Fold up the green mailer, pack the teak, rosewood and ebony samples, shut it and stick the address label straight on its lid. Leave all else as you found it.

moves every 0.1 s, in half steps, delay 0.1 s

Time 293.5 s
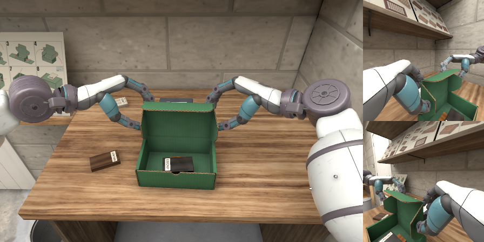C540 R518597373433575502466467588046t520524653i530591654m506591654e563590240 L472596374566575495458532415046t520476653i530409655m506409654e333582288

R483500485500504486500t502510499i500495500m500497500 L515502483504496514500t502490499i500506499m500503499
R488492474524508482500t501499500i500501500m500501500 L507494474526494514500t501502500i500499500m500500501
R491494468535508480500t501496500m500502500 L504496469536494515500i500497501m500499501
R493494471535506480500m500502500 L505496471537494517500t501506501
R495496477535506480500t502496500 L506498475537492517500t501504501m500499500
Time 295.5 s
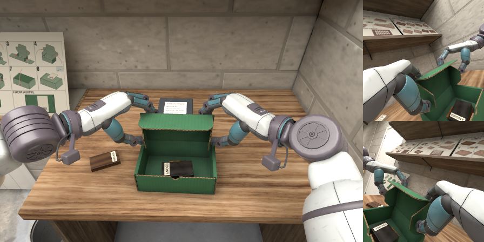C540 R514601362451578540462440570047t522525653i530592654m506592654e561601214 L473601363553578535455560434048t521476653i530406655m506409655e336597268

R496518474531504490500 L502520473531496508500t501493499i500507499m500503499
R497510488517502494500 L500514486519496504500t501495499i500506499
R499504498 Lm500502500
Lt500499500i500504499
Lt500501501i500503500m500500501
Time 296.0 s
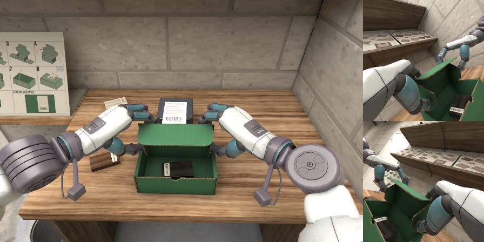C540 R514602359456573552460432562046t521525653i530591654m506591654e557604206 L473603360549573547455568442042t521472652i530409654m506413654e339603258

Li500502500
R500504496506500498500t500501500 L501506494504500502500t500501500i500501500
R498510489517500494500i500499500m500499500 L502512485516496506500t500499499m500501499e516520461
R497516481526500488500t501500500 L503518475527494509500t501498499
R497518476529500486500t501504500 L502522470531492511500
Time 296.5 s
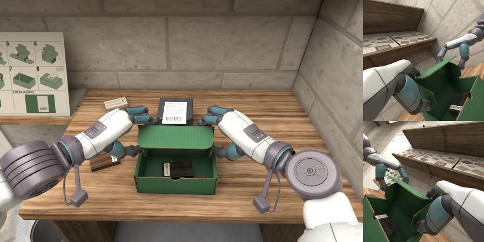C540 R514604358459570559457428555045t521525653i530591654m506591654e553606202 L473605358545570555453572448043t520473652i529407655m506413654e342607251

R498520475532502487500t501507499i500497500m500498500 L502524470534494512500t501499501m500500501
R499522477532502487500t501508499i500496500 L502526473534496512500t501496500i500504499m500501500
R499522479527502490500t501509498i500494499m500497499 L500526478528498511500t501492499i500507499m500502500
Rt501506499 L501516490516498506500t501493499
Rt501502500m500498500 Li501505500
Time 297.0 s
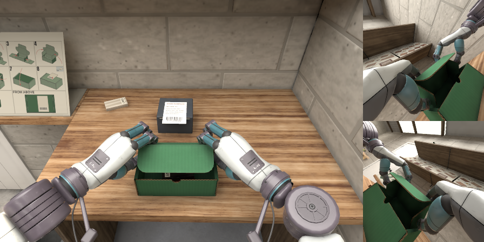C540 R514608353466557575450422537036t521531652i530588654m506588654e541613194 L472609352538558572448578465037t521469652i529409654m506414654e352614231

Rt501500500i500499500m500500501 Lt500498500
R500502500500500500500t500499500 L500504500500500500500t500501500i500503500
R500502500 Li500502500
Lt500502501
Ri500501501 Li500501500m500499501
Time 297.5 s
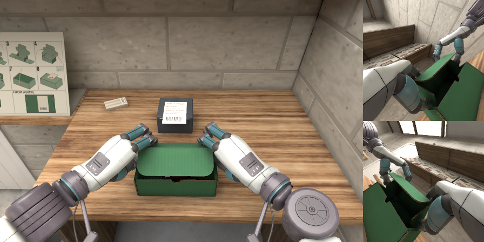C540 R514608353466557575450422537037t520530652i530587654m506588654e541613194 L472609352538557573449578465038t520471653i530409655m506415654e352614230

Rt501500501
Rt501497501i500502500m500502500
Rt501496501 Lt501500500
Re479510504
R498502501t502497500e453518508 Li500501500
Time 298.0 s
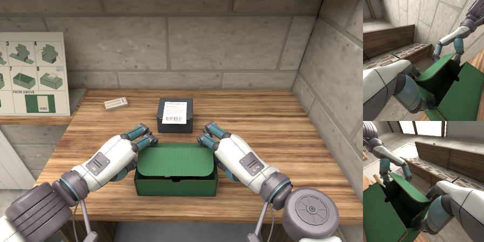C540 R514608353466557575450422537042t520527653i530589654m506589655e539613194 L472609352538557573448578465040t520472653i530409655m506414655e352614230

Re438524514 Lt501500500
Re433522517
Rt502500500e433520517
Rt503501500e432516520
Re433514521
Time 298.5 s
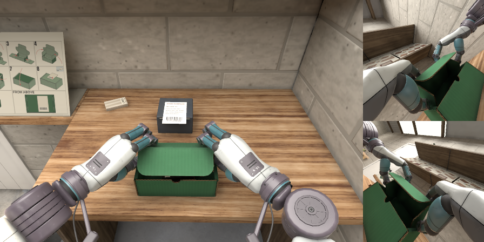C540 R514608353466557575450421537044t521525653i530589654m506590655e522618198 L472609353538557573448578465040t520472653i530409655m506414655e352614231

R499502498e451510517
Rt502501500e478504507
Rt502502500 Lt501500500
hold
hold
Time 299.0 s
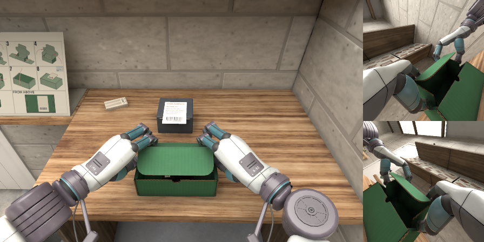C540 R514608353466557575450422537043t522526653i530589654m506590655e516620200 L472609353538557573448578465041t520472653i529408655m506414655e352614231

R498500501
R501498502494498502500t502499500i500502500m500501500e524496501 Li500501500
R505494504482490505500e564486511 L500502500t501500500i500501500
R510492505471484507500t501497500i500503500m500503500 L499504498t500501500i500499500m500499500
R512492507467482507500 L497504499
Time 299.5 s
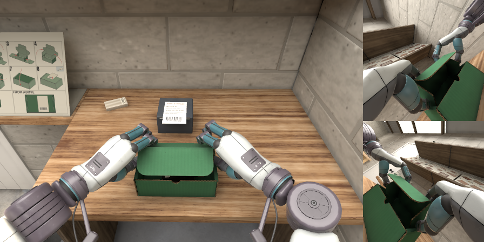C540 R515607353460564566450425543047t522524653i530591654m506591655e527617203 L472609352538557573449578465042t520472653i529407655m506414655e352614230

R509494506465482508500t501498500i500502500m500503500 L497506499i500501500
R507492507465482508500t499498500i500502500m500502500 L496504500i500501500
R509492506465480508500t499498500i500502500m500502500 L496506500t501505500i500498500m500497500
R509492506465480508500t499497500i500503500m500503500 Lt501508500i500497499m500495500
R509492506465486505500 Lt501510500i500497499
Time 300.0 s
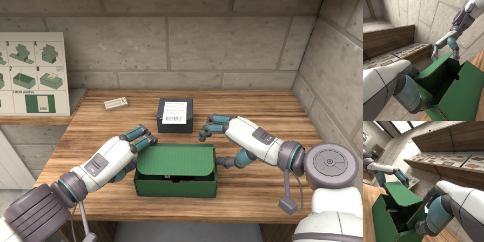C540 R516607353447577535446437556053t522521653i530595654m506595655e544610215 L472610352538557573449578465044t520471653i529403655m506410655e352614229

R507492503469500500500i500502500m500502500 Lt501511501
R504488500474512493500t500498500i500502500 Lt501512501i500499500
R501486494477522486500m500501500 Lt501513501
R500482493479526482500 Lt501514501i500501500
R500484493479528482500e513494491 Lt501515501
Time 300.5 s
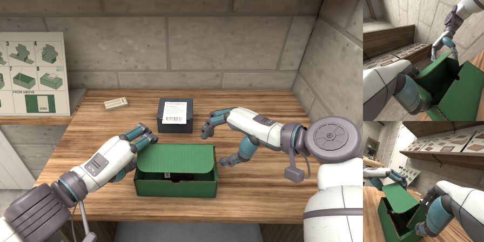C540 R518604352456587521450457575058t522519653i530597654m506597655e552605217 L472609352538557573449578465048t520473652i529401654m506408655e352614230

R500486496479528482500m500501500e509496499
R500486496479528482500e507494507 Lt501516502i500502501
R500486496478528481500t500499500i500501500m500501500 Lt502516502
R497486495478528481500 Lt502517502
R495488496479528482500i500501500m500501500 Lt502517501i501502500
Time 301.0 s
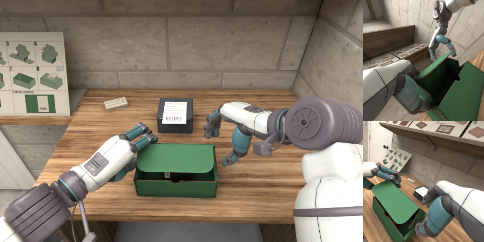C540 R519601350475596512467480592060t522518653i530598654m506598655e554604219 L472609352538557573449579466049t520474653i529402655m506408655e352614230

R492490495479528482500 Lt502518501
R483490496478528481500t500498500i500502500m500502500 Lt502519500
R464492492482528479500m500501500 Lt502520500
R448494488484526479500m500501500 Li500501499
R439496489487524480500 Lt502520500i500501499
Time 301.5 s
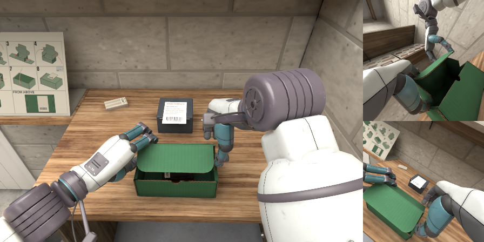C540 R514599347493600499491500600064t519516653i530600654m506600655e550603228 L472609352538557573449579466051t518477653i530403655m506408655e352614230

R434500493489518483500t503501500i500499500m500499500 Lt504519500
R432506498t505503501
R439512501498502497500t507504501i500497500m500497500 Lt509505501i500501500m500501499
R459514502i500498500m500499499 Lt507493500i500504500m500503499
R478508502503500501500t508509500i500497500m500498499 Lt503481499i500507500m500504499
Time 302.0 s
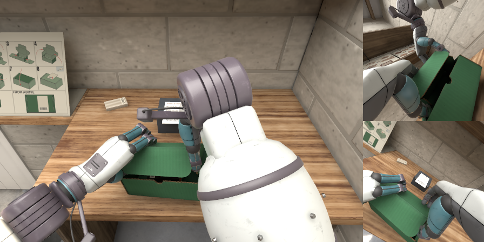C540 R501600346501600495499505600065t513512653i530598654m506598654e543605234 L471610352537558573448578465060t519485653i529402654m506409654e350614230

R488506503 Lt501475497i501513499m500506499
Rt509511500i500497500m500499500 Lt500482498m500504499
Rt510512500i500497500m500499500 Lt500492499i501511499m500501500
Rt510513500i500497500m500498500 Lt500499500i502508499m500498500
R494502502t510514500i500497500m500498500 Lt501502501i502505500m500497501
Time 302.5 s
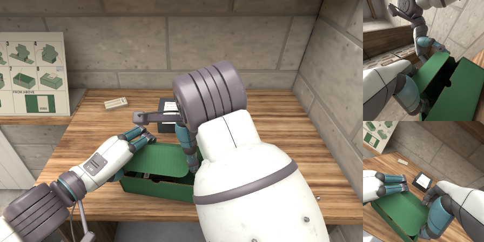C540 R500601346500600496499504600061t512514652i530595654m506596654e543605233 L471610353538557573449579465045t517473651i529403654m506413653e351614230

R501502502m500498500 Lt502502501i502504500m500497501
R509502504i500496499m500498500 Lt502502501i501503500
R514504503t508513500 Lt503501501i501503500
R515504502t505508500i500499500 Li501503500m500499500
R517504501 L500502496
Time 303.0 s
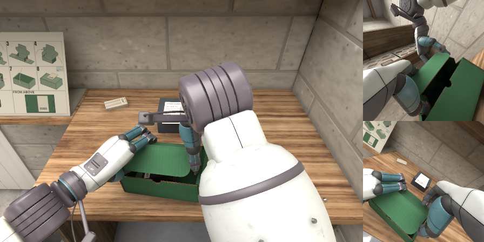C540 R503601346500600496499504600056t517518653i530594654m506594654e544605232 L471610353538558573449578465053t519479653i529401655m506410654e352614230

R518504503t501506499 L496500498t501498500
R517506501t503507500i500498500m500499501 L492500498t500497500i501505500
R516508499t503498501i500503501m500502501 L491500501
R516508499i500504500 L491502501t500497500m500501500
R517506501t501496500i500503500 Lt501498500
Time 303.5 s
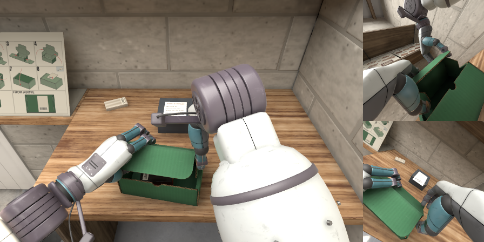C540 R508602346500600496500504600053t521522653i530595655m506595655e546604230 L470610352538557573449578465051t519478653i531403655m506410654e350614229

R517506501m500501500 L497502499t501499500
Li499502500
Lt501500500
Lm500499500
R500500500 L500500500
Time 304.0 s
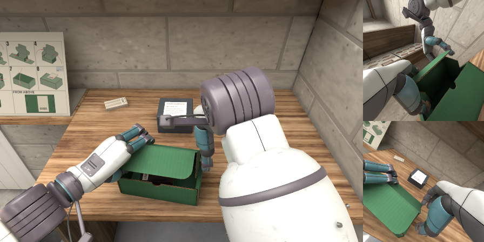C540 R510603346500600496500504600056t521520653i530596655m506596655e547604230 L469610352538557573448578465051t520478653i530402655m506410654e350614229

R502498499 L500498500
L499496498t501500500
R502498499 L499498498
hold
hold
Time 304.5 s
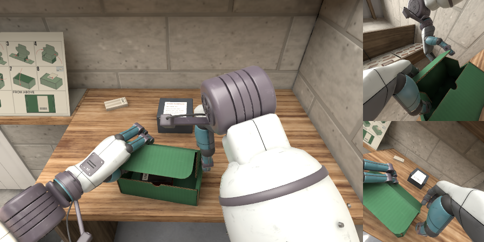C540 R510603346500600496499504600056t521520653i530596655m506596655e548604230 L469609352538557573448578465052t520479653i530403655m506410654e349613229

hold
hold
hold
R500498500 L499500498
R499498498 L499498498
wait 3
R501492494496506500500t500497500i500503500m500503500
R502484492491512501500t500498500i500502500m500502500
